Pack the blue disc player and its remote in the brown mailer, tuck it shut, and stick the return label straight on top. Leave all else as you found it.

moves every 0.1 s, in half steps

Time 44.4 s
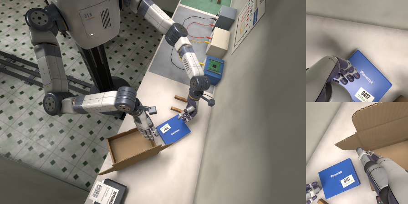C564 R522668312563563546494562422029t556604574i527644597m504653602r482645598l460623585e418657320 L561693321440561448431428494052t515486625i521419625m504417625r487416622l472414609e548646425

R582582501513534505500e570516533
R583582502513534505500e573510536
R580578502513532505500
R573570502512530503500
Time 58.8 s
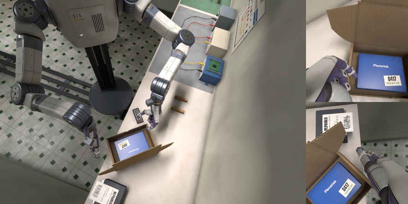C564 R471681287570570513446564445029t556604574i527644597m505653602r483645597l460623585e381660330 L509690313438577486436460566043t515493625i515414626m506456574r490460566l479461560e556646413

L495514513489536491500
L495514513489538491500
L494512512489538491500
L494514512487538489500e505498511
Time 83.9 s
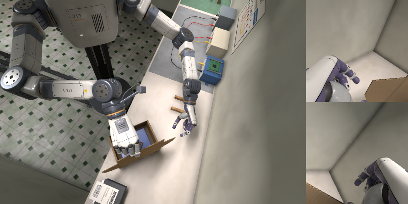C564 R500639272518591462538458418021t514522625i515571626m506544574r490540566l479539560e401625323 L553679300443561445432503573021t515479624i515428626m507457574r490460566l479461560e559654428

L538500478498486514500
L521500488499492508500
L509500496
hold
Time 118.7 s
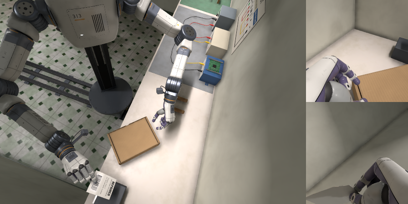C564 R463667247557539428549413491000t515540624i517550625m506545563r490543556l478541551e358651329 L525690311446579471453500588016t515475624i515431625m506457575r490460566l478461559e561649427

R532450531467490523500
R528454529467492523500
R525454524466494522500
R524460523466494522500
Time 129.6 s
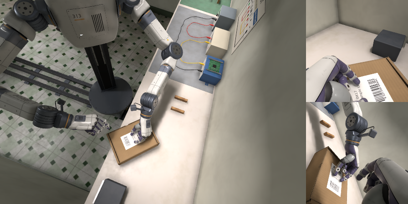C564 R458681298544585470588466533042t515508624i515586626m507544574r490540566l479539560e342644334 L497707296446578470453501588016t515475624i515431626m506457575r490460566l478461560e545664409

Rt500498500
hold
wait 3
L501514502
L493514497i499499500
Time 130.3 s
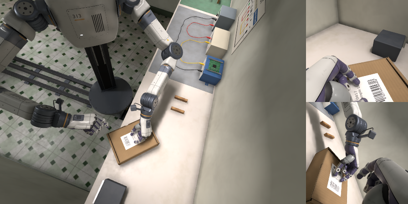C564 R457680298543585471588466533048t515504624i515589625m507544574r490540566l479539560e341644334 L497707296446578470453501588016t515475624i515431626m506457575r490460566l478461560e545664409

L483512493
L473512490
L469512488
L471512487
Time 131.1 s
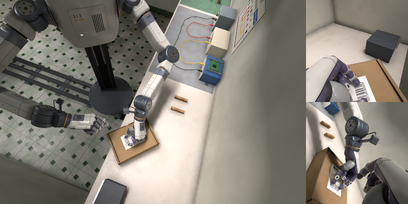C564 R457680298543585471588466533048t515504624i515589625m507544574r490540566l479539560e341644334 L489707292446579470453501588015t515475624i515432625m506457575r490460566l478461560e539666403

L475510489
hold
hold
hold
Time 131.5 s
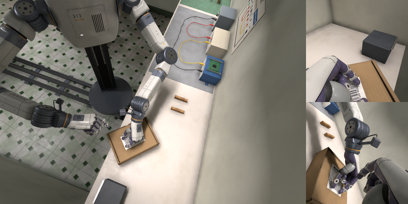C564 R457680298543585471588466533048t515504624i515589625m507544574r490540566l479539560e341644334 L486707290446579470453501588016t515475624i515432626m506457575r490460566l478461560e537667401

Rt500494500i500506500 L501490502t500503500i499494500
Rt500484499i500516498 L508470504t500506500i499491500
L525446514t500508500i499489500
L541438530t500505500i500496500
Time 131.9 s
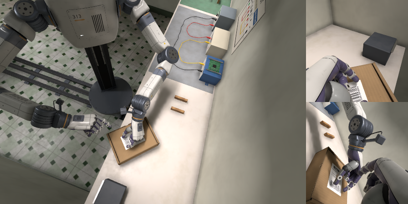C564 R457680298543585471588466533068t515490624i515603624m507544574r490540566l479539560e341644334 L488702291446579471453500588025t515480624i514423626m506457575r490460566l478461560e540665402

L561440547t500511500i501492500e560464546
Ri500501500 L575450560t500506500i501498500e566462561
L581460565t500514500i500488500e566464571
L582460567t500505500i500496500e560466577
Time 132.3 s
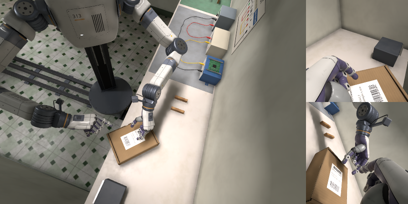C564 R457680298543585471588466533072t515488623i515606623m507544574r490540566l479539560e341644334 L501692302446579471452500588039t515490625i515416626m506457575r490460566l478461560e552658414

L581460565t500515500i500486500e555462576
L581460565t500507500i500493500
L572464559t500514499i500487498
L563470551t500508499
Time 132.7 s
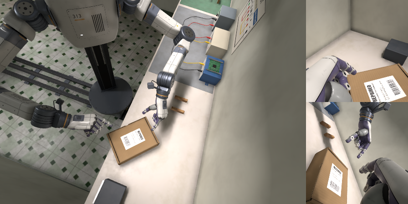C564 R457680298544585471588466533072t515488623i515606624m507544574r490540566l479539560e341644334 L517684315446579471452500588060t515504625i515402626m506457575r490460566l478461560e561651429

L547478538t500508498i500492498
L532486524
L514492512
hold
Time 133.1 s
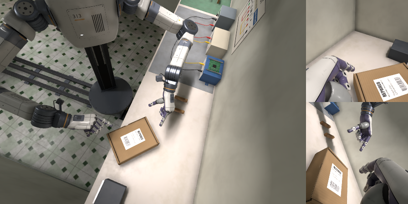C564 R457680298543585471588466533072t515488623i515606624m507544574r490540566l479539560e341644334 L523681321446579471453500588071t515512623i515395624m506457575r490460566l478461560e564648436

hold
hold
hold
hold
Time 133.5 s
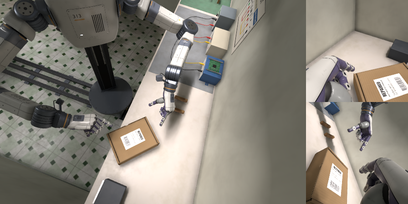C564 R457680298543585471588466533072t515488623i515606624m507544574r490540566l479539560e341644334 L523681321446579471453500588071t515512623i515394624m506457575r490460566l478461560e564647436

hold
hold
hold
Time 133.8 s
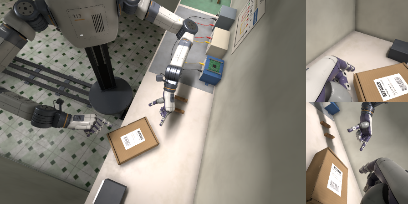C564 R457680298543585471588466533072t515488623i515606624m507544574r490540566l479539560e341644334 L523681321446579471453500588071t515512623i515394624m506457575r490460566l478461560e564647436

hold
hold
hold
hold
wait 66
done
